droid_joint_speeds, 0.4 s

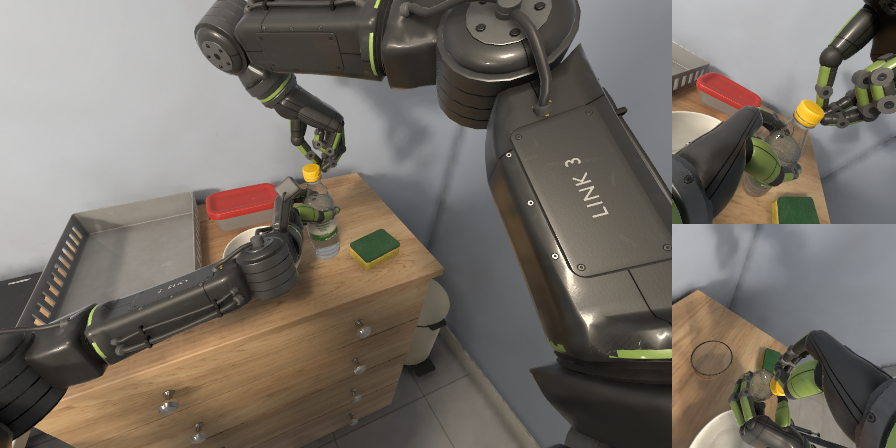R joints 126 10 -122 63 105 -113 131, 540 -176 219, 0 -1 -100, -6 -100 1, 0, tips 23 46 118, 22 58 127, 6 54 125, -11 44 54, -23 43 49. L joints 72 8 -82 99 4 -64 151, 540 -178 130, 37 -87 -33, -92 -39 -1, 46, tips 18 -14 124, 23 -74 125, 7 -76 124, -10 -44 56, -22 -42 51. Torso joints 341. Camera 102 -32 460, 72 -29 -64, -37 -93 0

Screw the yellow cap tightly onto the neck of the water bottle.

[0.00, 0.00, 0.00, -0.01, 0.00, 0.00, 0.00, 1.00, 0.010, 0.085, -0.040, -0.008, -0.051, -0.025, -0.002, -0.044, -0.025, 0.000, -0.005, 0.007, 0.002, -0.004, 0.006, 0.00, 0.00, 0.00, 0.00, 0.00, 0.00, 0.00, 0.68, -0.002, -0.001, -0.002, 0.001, -0.003, 0.002, 0.000, 0.000, 0.000, 0.000, 0.000, 0.000, 0.000, 0.000, 0.000, 0.000]
